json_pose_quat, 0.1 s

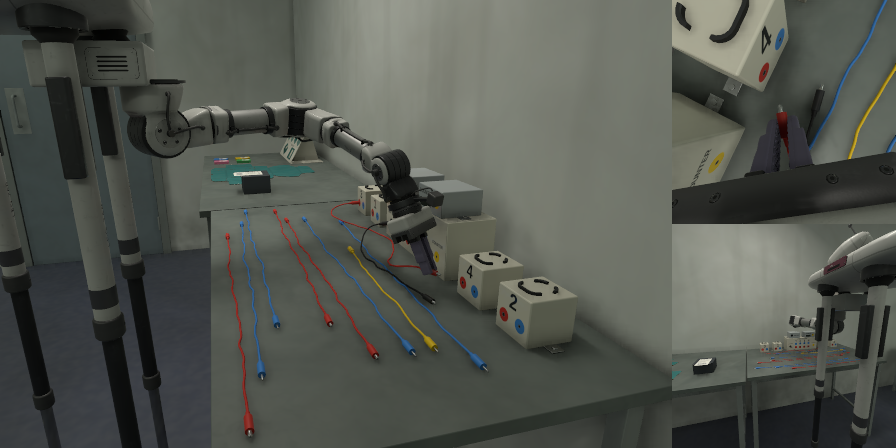R 764 -261 872, 26 -34 -90, -79 -61 0, 10. Base. Camera 349 -1072 1239, 25 93 -29, 97 -26 -1
{"arm": {"position": [0.764, -0.261, 0.872], "rotation": [0.095, 0.875, -0.431, 0.198], "gripper": 0.010}, "base": [0.000, 0.000, 0.000]}

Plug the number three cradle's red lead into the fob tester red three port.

{"arm": {"position": [0.757, -0.249, 0.907], "rotation": [0.090, 0.890, -0.399, 0.202], "gripper": 0.000}}
